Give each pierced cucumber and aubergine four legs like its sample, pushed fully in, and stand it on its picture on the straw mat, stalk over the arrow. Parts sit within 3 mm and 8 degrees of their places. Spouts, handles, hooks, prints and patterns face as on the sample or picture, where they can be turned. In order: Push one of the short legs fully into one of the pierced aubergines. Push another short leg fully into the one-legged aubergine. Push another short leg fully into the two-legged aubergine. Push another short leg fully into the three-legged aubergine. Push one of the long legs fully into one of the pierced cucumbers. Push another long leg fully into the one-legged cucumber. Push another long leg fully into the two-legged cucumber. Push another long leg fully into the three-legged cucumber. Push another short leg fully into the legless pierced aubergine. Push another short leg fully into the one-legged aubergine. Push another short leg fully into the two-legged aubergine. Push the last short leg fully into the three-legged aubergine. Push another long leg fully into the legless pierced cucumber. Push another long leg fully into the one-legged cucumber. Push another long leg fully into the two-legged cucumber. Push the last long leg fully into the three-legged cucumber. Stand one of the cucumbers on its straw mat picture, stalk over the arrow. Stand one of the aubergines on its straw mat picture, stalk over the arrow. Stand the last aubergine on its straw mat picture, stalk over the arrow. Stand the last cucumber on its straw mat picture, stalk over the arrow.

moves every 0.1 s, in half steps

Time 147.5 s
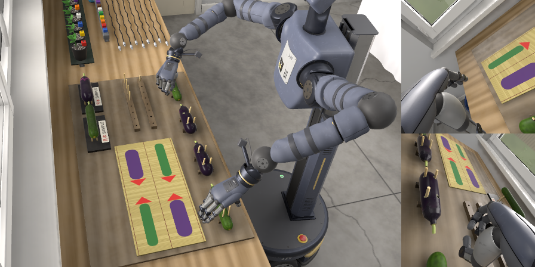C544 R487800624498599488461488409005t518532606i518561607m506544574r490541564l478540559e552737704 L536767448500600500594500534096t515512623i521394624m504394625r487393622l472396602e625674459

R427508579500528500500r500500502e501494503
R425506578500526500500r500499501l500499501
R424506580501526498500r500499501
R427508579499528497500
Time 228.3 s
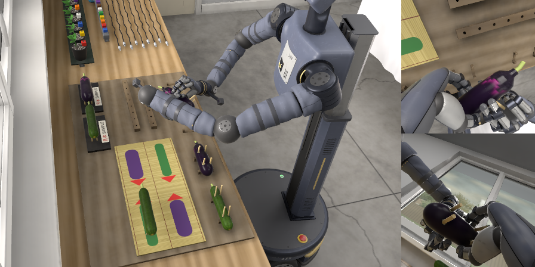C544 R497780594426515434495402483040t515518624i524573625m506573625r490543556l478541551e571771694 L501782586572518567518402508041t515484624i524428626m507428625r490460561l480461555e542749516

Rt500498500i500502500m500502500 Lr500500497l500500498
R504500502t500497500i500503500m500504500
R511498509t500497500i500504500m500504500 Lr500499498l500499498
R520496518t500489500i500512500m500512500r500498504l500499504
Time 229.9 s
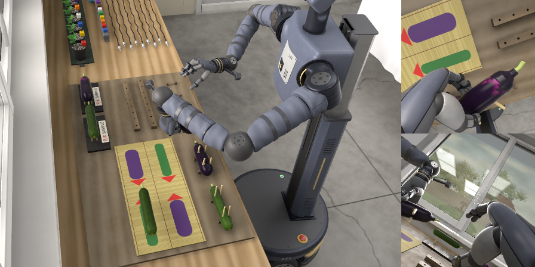C544 R508774614429550450458413473080t515499624i524594626m507594625r490540566l479540559e584750715 L503783556562558552553419527042t515484624i524428626m506428625r490458556l478458551e550742488

R490488517511512472500 L507498416480508530500
R490490517511512472500 L507500417480508530500
R488490517511514470500 L507500417480508530500
R485490518511514470500 L508500418480506530500
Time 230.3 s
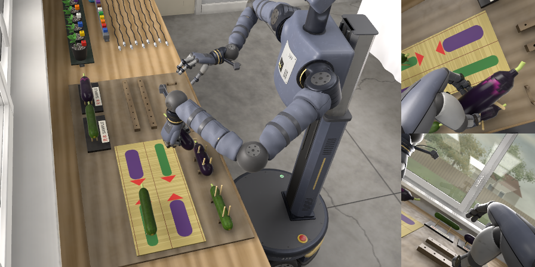C544 R506773618437568462438427472080t515499624i524594626m507594625r490540566l479540559e582743717 L504784538549578538571439534042t515484624i524428626m506428625r490458556l478458551e559739475

R478490519511512470500 L509500416480506530500
R472490518511512470500 L509502416480508530500
R475490517511512470500 L507502417480508530500
R483492519512512468500 L507502417480506530500
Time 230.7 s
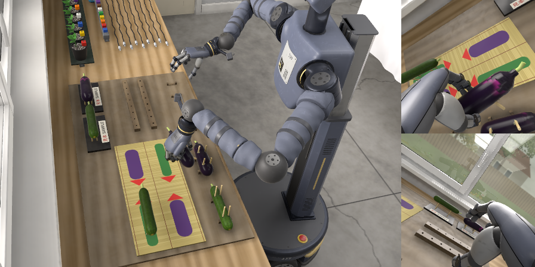C544 R501771622451583473422445472080t515499624i524594626m507594625r490540566l479540559e576738717 L505785519531593523585463538042t515484624i524428626m506428625r490458556l478458551e572737463

R492490518511514470500 L509502416480506530500
R500490515511514470500 L511502417480508530500
R504490515511512470500 L511502417480508530500
R503492517511512470500 L509502416480506530500
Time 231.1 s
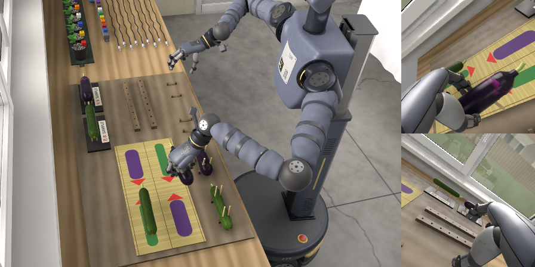C544 R501769626469594485409466477080t515499624i524594626m507594625r490540566l479540559e570736715 L506786500509599506592489537042t515485624i524428626m506428625r490458556l478458551e588734454

R497492516511512470500 L509504416480506530500
R491492516511512470500 L508504418480506530500
R488492517512512473500 L508506418480506530500
R489492515512510474500 L509510423481506529500
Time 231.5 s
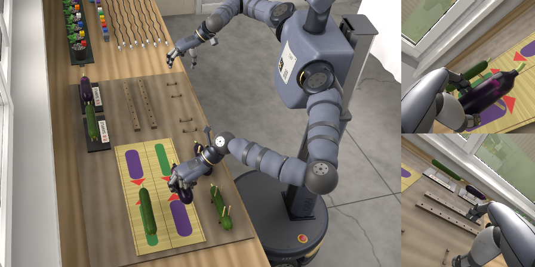C544 R501768630487599494403486482080t515499624i524594626m507594625r490540566l479540559e562736711 L507787483489599493594513533042t515485624i524429626m506428625r490458556l478458551e604729449

R492494512509508480500 L508518438485506524500
R494496508506506487500 L505530454490504517500
L503542475493502510500
L501548492
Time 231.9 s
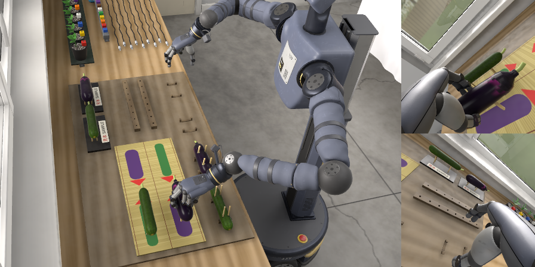C544 R499767632500600500401500487080t515499624i524594626m507594625r490540566l479540559e557736708 L508793470473595483591531527042t515485624i524429626m506428625r490458556l478458551e611728449

R500500500500500500500 L500540500
L500526500
hold
L502502501
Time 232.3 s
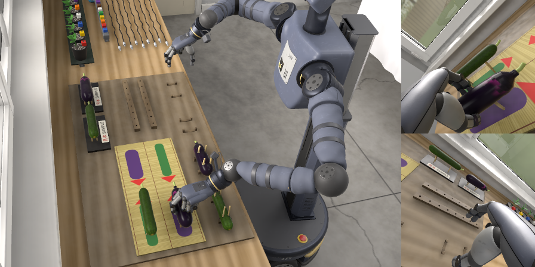C544 R499767632500600500401500487080t515499624i524594626m507594625r490540566l479540559e557736708 L508800470473595483591531527042t515485624i524429626m506428625r490458556l478458551e609731449

hold
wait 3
L500496500
hold
hold
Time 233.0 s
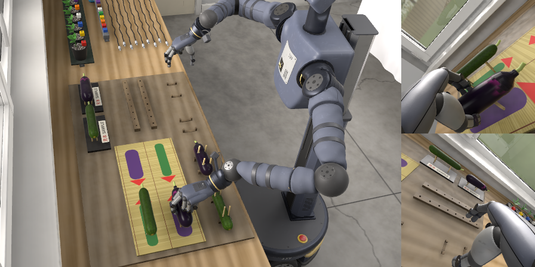C544 R499767632500600500401500487080t515499624i524594626m507594625r490540566l479540559e557736708 L508800470473595483591531527042t515485624i524429626m506428625r490458556l478458551e610731449

hold
L498500499
L496504500499500497500
L496508500497500497500
L498508499
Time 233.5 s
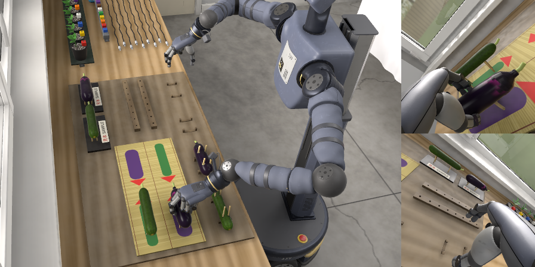C544 R499767632500600500401500487080t515499624i524594626m507594625r490540566l479540559e557736708 L507801470474595482592530527042t515485624i524429626m506428625r490458556l478458551e608731449

L500506500
L500504500e494494499
Le494494499
hold
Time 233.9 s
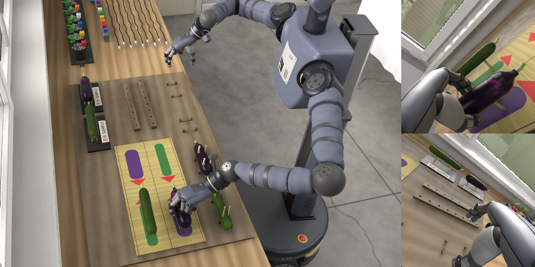C544 R500767632500600500401500487080t515499624i524594626m507594625r490540566l479540559e557736708 L507802470474595481591531527042t515485624i524429626m506428625r490458556l478458551e607731449

hold
R500500500
L500504500t500486498i499507499m500506499
Lt500495500i500502500m500502500
Lt500501500i500499500m500499500
L500506500t500502500i500498500m500498500
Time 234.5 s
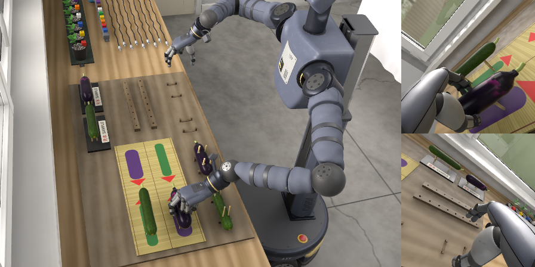C544 R500767633500600500401500487080t515499624i524594626m507594625r490540566l479540559e557736708 L507802470474595481591531527044t515486625i524428626m506427625r490458556l478458551e607731449

Lt500503500i500497500m500497500
L500502500t500503500i500496500m500496500
L500498500t500510500i500486500m500488500r500500503l500501504
L502492501t500515499i500480499m500482500r500501504l500501503
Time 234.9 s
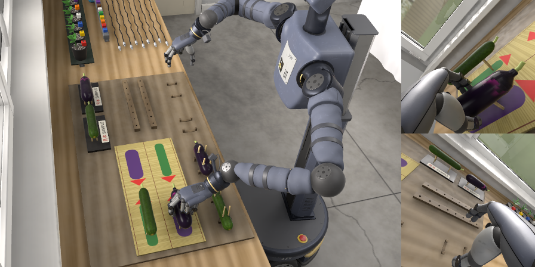C544 R499767632500600500401500487080t515499624i524594626m507594625r490540566l479540559e557736708 L507802470474595482592530527051t515490625i524424626m506423625r490458556l478458551e607731449

L504484502t500510500i500484499m500485500r500500505l501502505
L506474505r500501504l500500503
L508464506r500500504l500500503
L511454509r500500502l500500502
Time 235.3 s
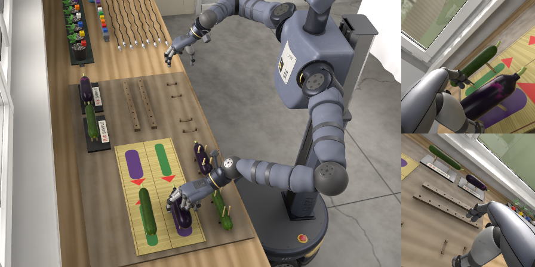C544 R499767632500600500401500487080t515499624i524594626m507594625r490540566l479540559e557736708 L508798471474595481592530527081t514502624i524406625m506406625r490459562l478460556e609729449

L515448511t501499500r500500502
L514456508l500500501
L509470504l500500501
L503486503r500501501
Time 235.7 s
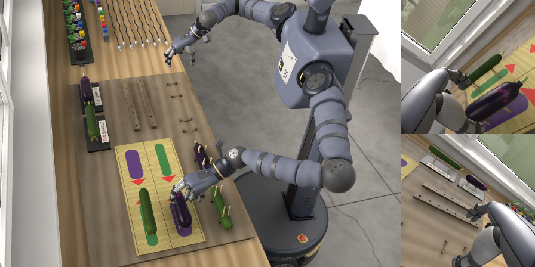C544 R499767633500600500401500487080t515499624i524594626m507594625r490540566l479540559e557736708 L511789473474595481591530527080t515501625i524405625m506406625r490459564l478460558e613725448

hold
L500500500r500501501
Ll501501501
hold
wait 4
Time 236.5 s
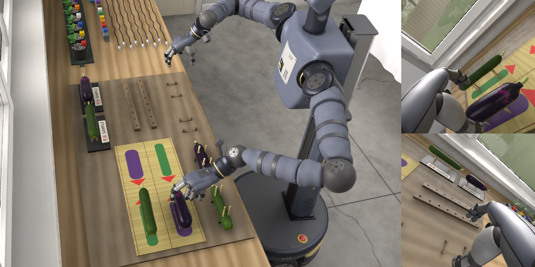C544 R499767632500600500401500487080t515499624i524594626m507594625r490540566l479540559e557736708 L511787473474595482592530527080t515500625i524405625m506406625r490460566l479461559e613725448

L503502512
L509502528502500496500
L515502550504500495500
L520500568505502494500
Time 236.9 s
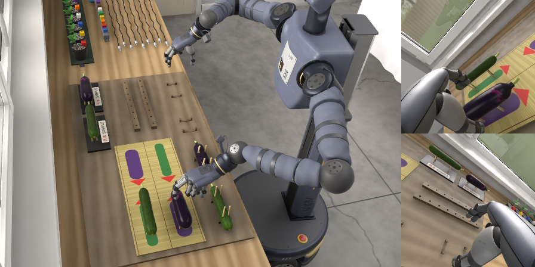C544 R499767632500600500401500487080t515499624i524594626m507594625r490540566l479540559e557736708 L513788479476595483592528527080t515500625i524405625m506406625r490460566l479461559e611726448

L526502582506502492500
L528502589509500491500
L527504591509500491500
L528504594507502490500
